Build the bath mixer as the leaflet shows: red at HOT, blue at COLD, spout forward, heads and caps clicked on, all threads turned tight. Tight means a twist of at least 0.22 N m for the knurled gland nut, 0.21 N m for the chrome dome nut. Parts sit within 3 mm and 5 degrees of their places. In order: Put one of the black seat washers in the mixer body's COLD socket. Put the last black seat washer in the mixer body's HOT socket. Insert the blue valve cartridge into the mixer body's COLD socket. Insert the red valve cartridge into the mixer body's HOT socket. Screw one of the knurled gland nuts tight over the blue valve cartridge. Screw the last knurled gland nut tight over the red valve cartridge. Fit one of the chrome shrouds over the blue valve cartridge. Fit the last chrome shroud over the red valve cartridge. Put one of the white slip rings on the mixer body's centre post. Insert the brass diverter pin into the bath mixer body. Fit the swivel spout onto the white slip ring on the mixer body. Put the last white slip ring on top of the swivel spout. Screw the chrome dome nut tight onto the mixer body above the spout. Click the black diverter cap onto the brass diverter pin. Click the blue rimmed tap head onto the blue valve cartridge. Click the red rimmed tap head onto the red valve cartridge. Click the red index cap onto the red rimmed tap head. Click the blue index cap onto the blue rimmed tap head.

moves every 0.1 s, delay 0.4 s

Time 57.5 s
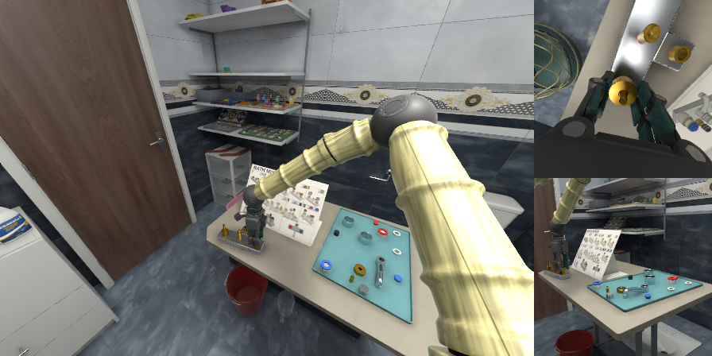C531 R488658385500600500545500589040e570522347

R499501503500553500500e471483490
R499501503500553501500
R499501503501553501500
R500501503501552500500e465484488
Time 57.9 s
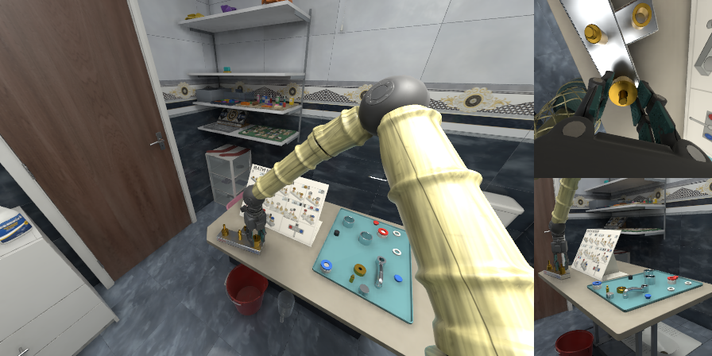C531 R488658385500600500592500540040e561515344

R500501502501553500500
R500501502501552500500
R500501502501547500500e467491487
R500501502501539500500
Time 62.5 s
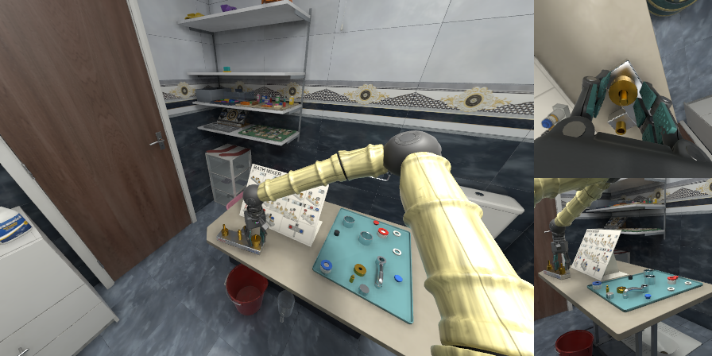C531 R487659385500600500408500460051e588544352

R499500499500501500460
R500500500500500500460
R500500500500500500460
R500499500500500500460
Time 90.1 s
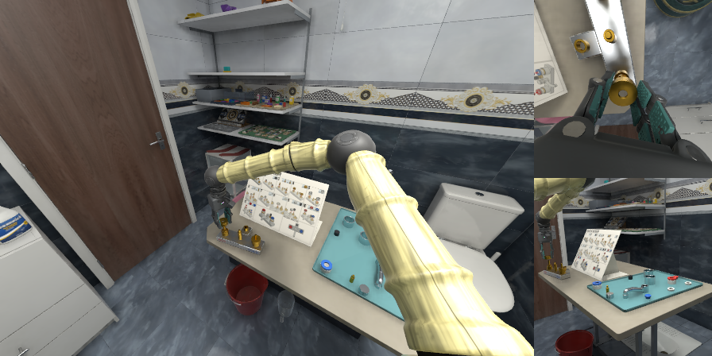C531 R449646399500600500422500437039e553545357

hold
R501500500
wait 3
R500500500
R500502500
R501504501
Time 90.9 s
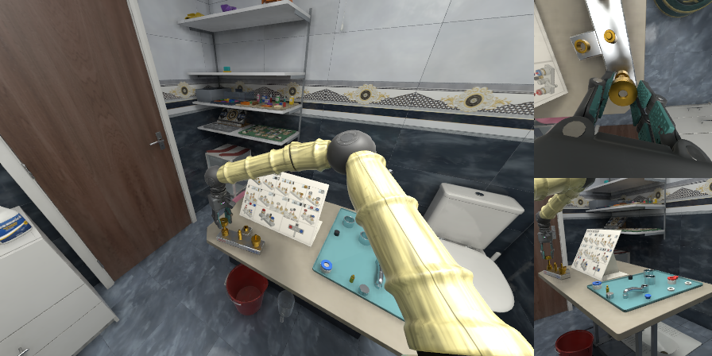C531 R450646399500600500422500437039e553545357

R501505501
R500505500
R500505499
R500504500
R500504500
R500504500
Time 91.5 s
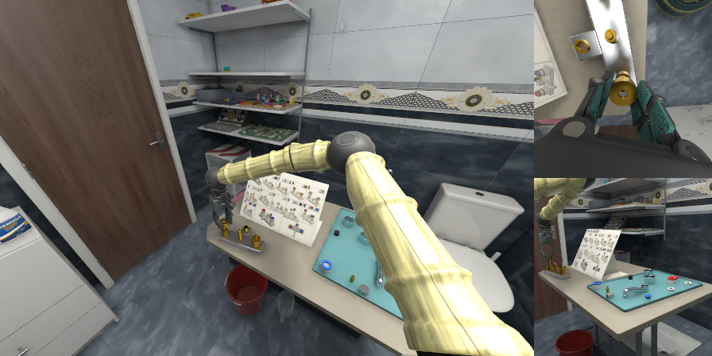C531 R450648400500600500422500437039e553546357

R500505499
R499505499
R499505500
R500504500
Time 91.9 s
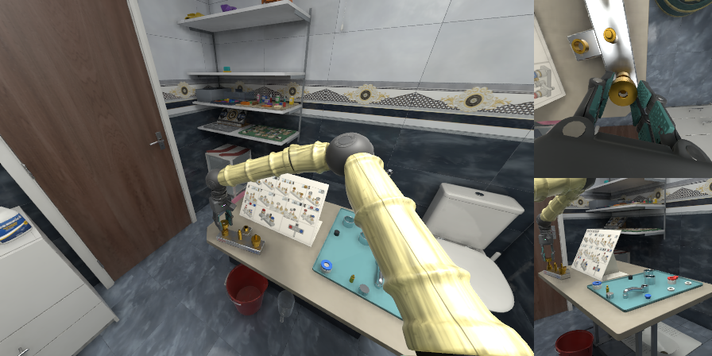C531 R450650400500600500422500437039e553547357

R500505499
R500505499
R500505500
R500505500
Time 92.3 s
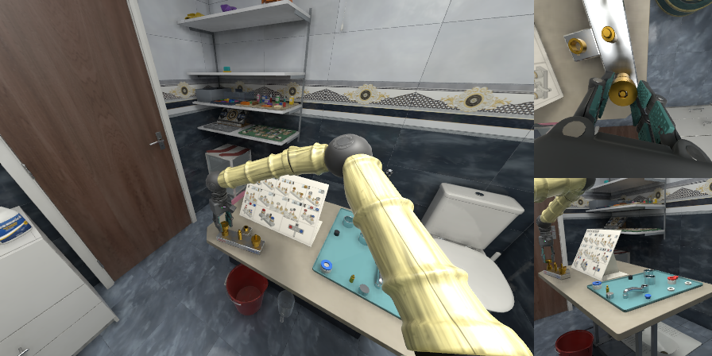C531 R450652400500600500422500437039e552548358

R500505500
R500505499e501504501
R500505499e501504501
R501505500e500504501
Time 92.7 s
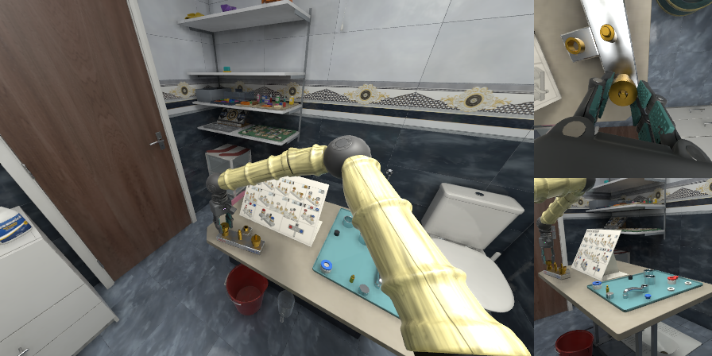C531 R450654400500600500422500437039e552549358

R501504500e499504501
R500503500
hold
hold
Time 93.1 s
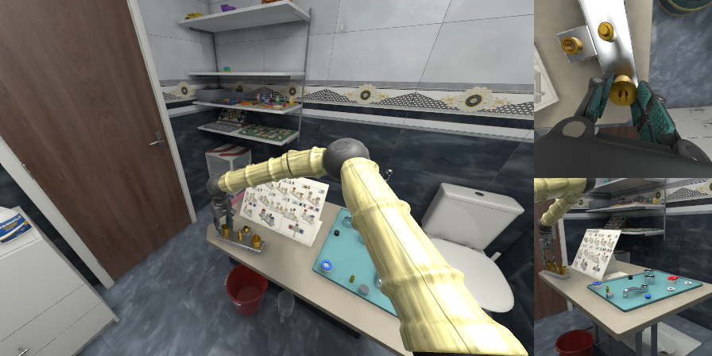C531 R450657400500600500422500437039e552551358

R501500499500508500500
R501500499500517500500
R500501499500527500500e494494499
R500501499500536500500
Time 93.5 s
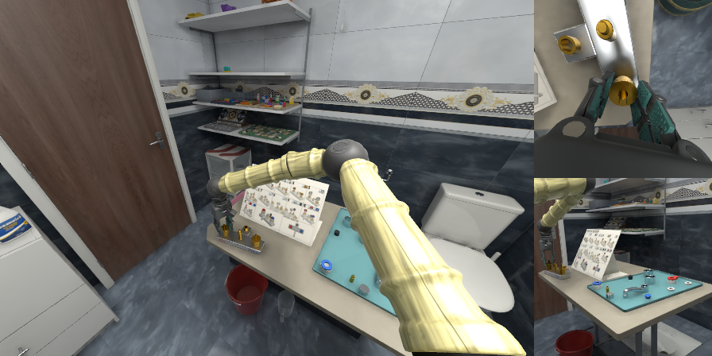C531 R450658400500600500422500437040e551551359

R500501499500544500500e491489497
R499501500500550500500
R499501500499552500500e488486495
R499501500499552500500
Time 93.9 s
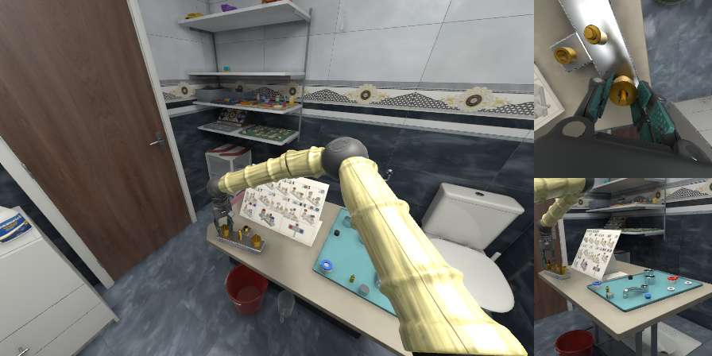C531 R450658400500600500410500457039e550550358

R499501500500552500500e487484494
R499501500500553500500
R499501500500553500500
R498501501500552500500e483485492
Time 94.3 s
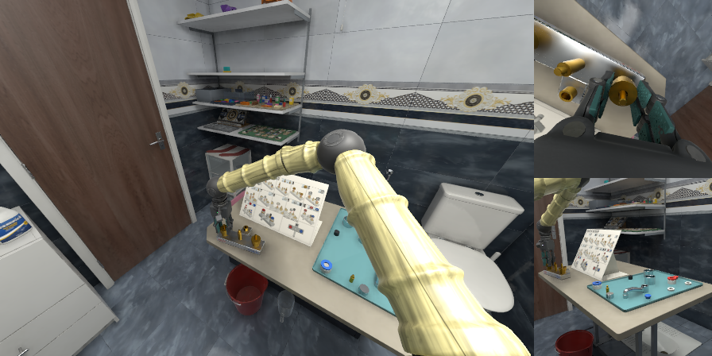C531 R449658400500600500404500527039e546544356

R498501501500552500500
R498501501500552501500
R498501501500552501500
R498501502500551501500e480486490
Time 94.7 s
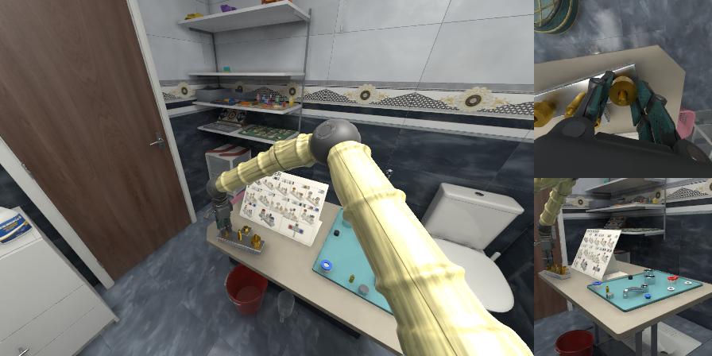C531 R449658400500600500451500587039e539536353

R498501502500551501500
R499501502500552501500
R499501502500552501500e476488487
R499501502500552501500
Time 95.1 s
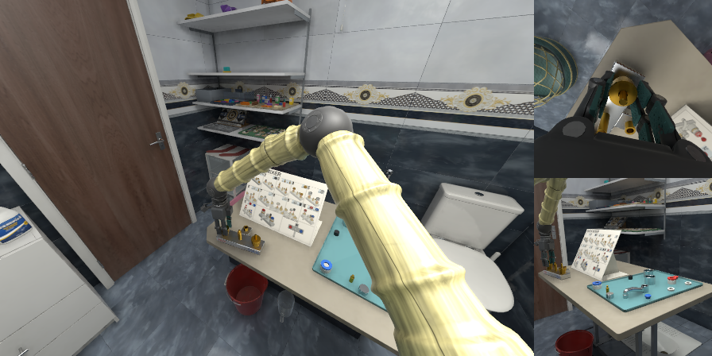C531 R450658400500600500537500593039e529527348

R499501502500553501500
R499501502500552501500
R499501502500549501500e478493488
R500501502500546501500e489497494
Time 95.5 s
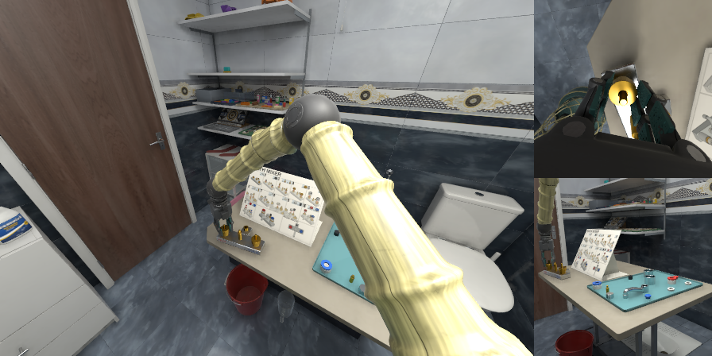C531 R450658400500600500587500549039e521523343

R500501502500545501500e498500499
R500501502500545501500e499500499
R500501502501544501500e503501502
R500501502501541501500e508502505
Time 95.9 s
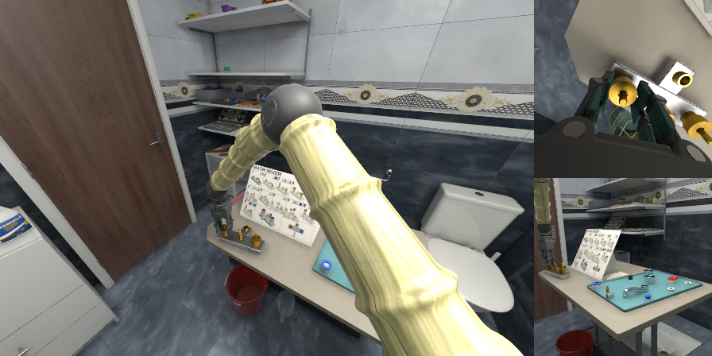C531 R450658400501600500594499466039e509518336

R500501502500530501500e508502505
R500501502501515501500e505501503
hold
hold
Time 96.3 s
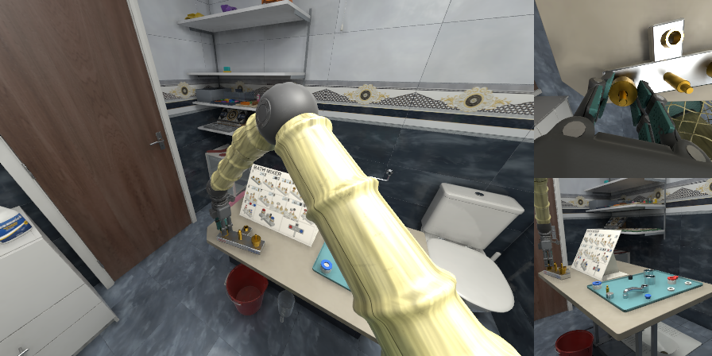C531 R450658400501600500559499419039e509518336

R500500500500500500500
hold
hold
hold
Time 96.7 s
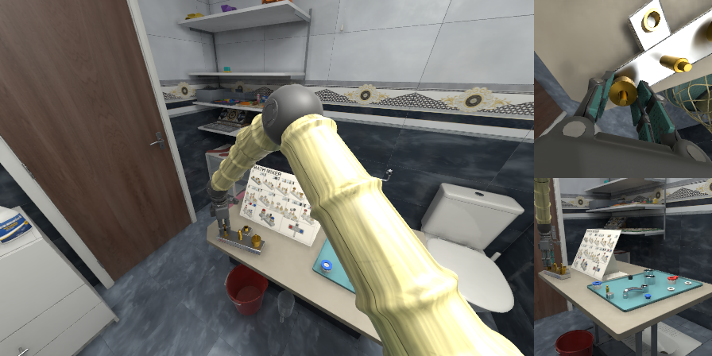C531 R450658400500600499534499406039e511519338

R500500500500500500500
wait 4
R500500500500500500511
hold
hold
hold
R500500500500490500500e513505508
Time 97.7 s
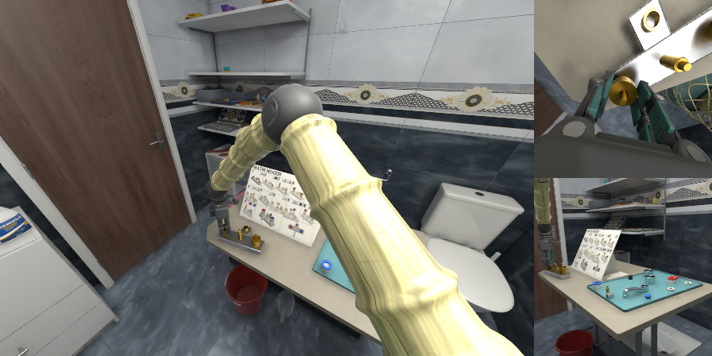C531 R450658400500600499534499406039e511518337

R500500500501474500500e526509515
R501501502501461500500
R500501501500452500500
R499500499500448500500e528516516
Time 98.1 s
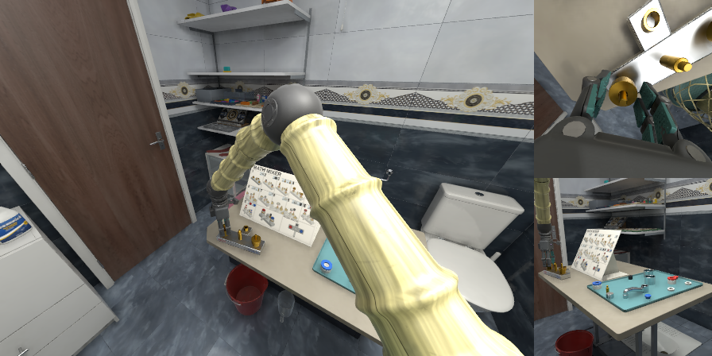C531 R450658400500600499536499407051e511518337

R499499499500447500500
R501500500500448500500
R500500500500452500500e521516512
R499500500500454500500
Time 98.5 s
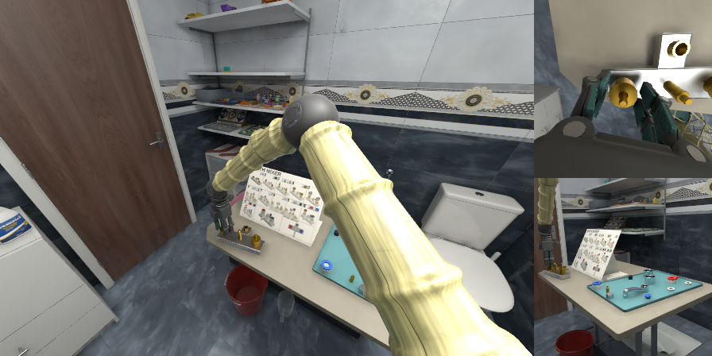C531 R450659400500600500583500445051e521523343

R500500500500452500500
R501500500501449500500
R499500500501447500500
R499500500500446500500
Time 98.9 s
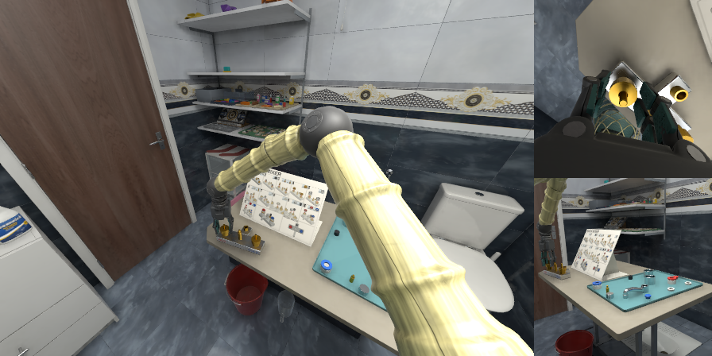C531 R450658400500600500598500517051e532530349

R500501499500446500500e517518508
R501500500501446500500e516519508
R500500500501446500500
R499500499500447500500e512517506
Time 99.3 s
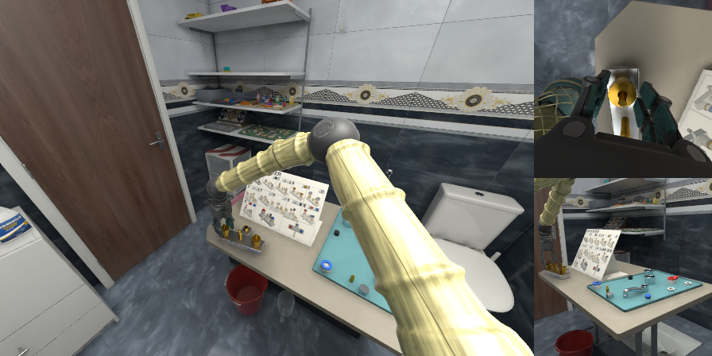C531 R449659400500600500550500587051e540538354

R500500499500447499500
R500500500501447500500e511516505
R500500500501446500500
R500500500500446500500e510516504
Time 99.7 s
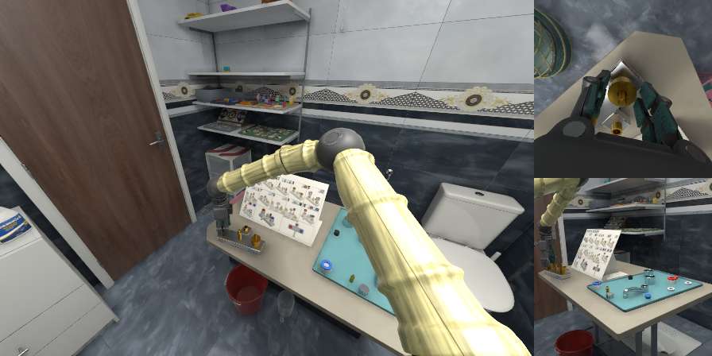C531 R449658400500600500480500598051e545543356

R499500500500447500500
R500500500501449500500e509514503
R500500499501449500500
R501500500500450500500e507511502
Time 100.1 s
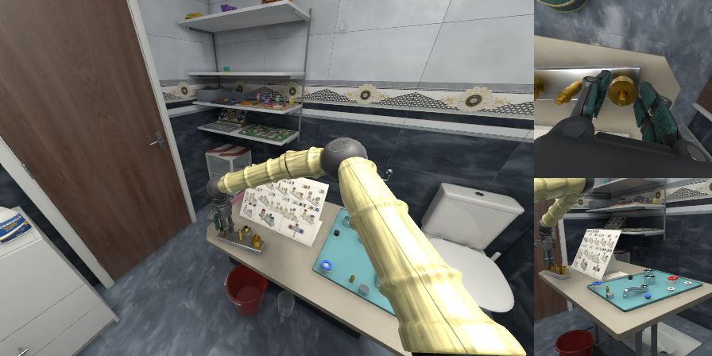C531 R449659400500600500416500554051e550550358

R500500500500454500500
R500501500500461500500e503510502
R499499499500477500500
R500499500500492500500
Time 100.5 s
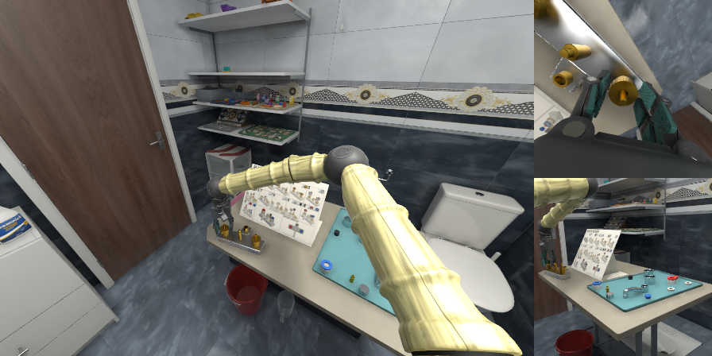C531 R449658400500600500402500479051e553556360

R500500500
hold
hold
hold
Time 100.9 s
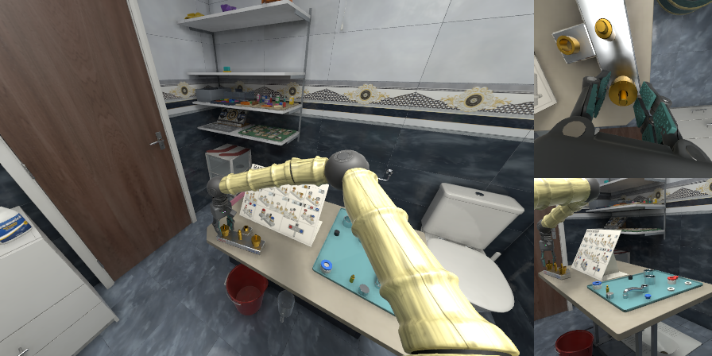C531 R449658400500600500422500437051e555559360

R500500500500500500460
R500500500500500500460
R500500500500500500460
R500500500501500500490
R500500500500507500490
